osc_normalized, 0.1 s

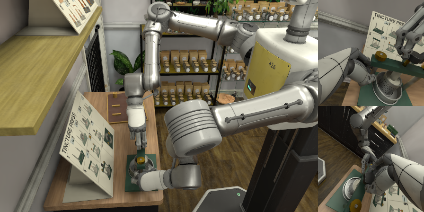R 561 -29 947, -1 -1 -100, 5 100 -1, 38, tips 14 25 134, 27 79 135, 7 79 135, -11 45 61. L 567 52 844, 20 -74 -64, -97 -26 0, 7, tips 17 -38 133, 27 -61 136, 7 -62 135, -11 -46 60. Base. Camera 611 691 1600, -14 -82 -56, -99 15 2

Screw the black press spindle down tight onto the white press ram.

[-0.009, 0.008, 0.000, 0.013, 0.008, -0.144, 0.56, 0.000, 0.000, 0.000, 0.000, 0.000, 0.000, 0.000, 0.000, 0.000, 0.000, 0.000, 0.000, 0.000, 0.000, 0.000, 0.000, 0.000, 0.000, 1.00, 0.000, 0.000, 0.000, 0.000, 0.000, 0.000, 0.000, 0.000, 0.000, 0.000, 0.000, 0.000, 0.000, 0.000, 0.000]
